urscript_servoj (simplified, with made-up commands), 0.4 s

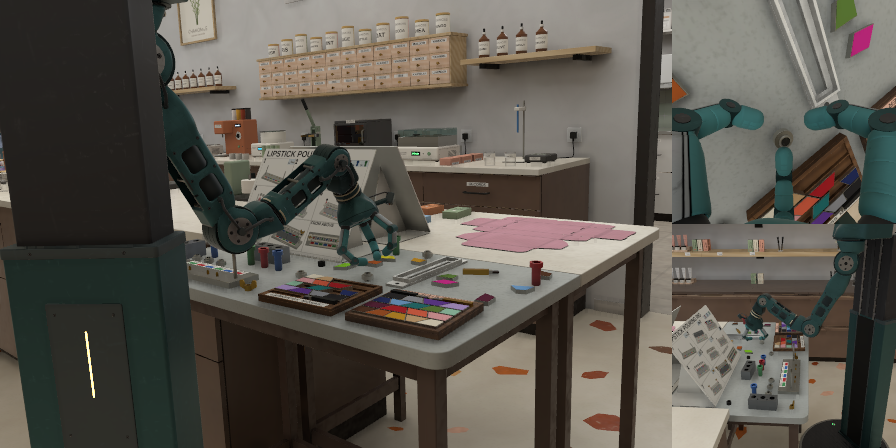R joints 49 20 103 8 -90 125, 353 -381 39, -22 -38 -90, -97 3 23, 43, tips 0 -30 137, 26 15 136, -26 15 137. Torso joints 687. Base. Camera -947 -469 362, 97 13 -18, 13 -99 -5
servoj([0.8517, 0.3429, 1.7946, 0.1400, -1.5689, 2.1804])
rq_move(180)
set_thumb([0.000, -0.030, 0.137])
set_index([0.026, 0.015, 0.136])
set_middle([-0.026, 0.015, 0.137])
set_torso([0.687])
set_base([0.000, 0.000, 0.0000])

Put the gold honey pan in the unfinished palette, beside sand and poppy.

servoj([0.8221, 0.6367, 1.2710, 0.1573, -1.3356, 2.1307])
set_index([0.025, 0.014, 0.136])
set_middle([-0.026, 0.015, 0.136])
set_base([0.000, 0.000, 0.0001])
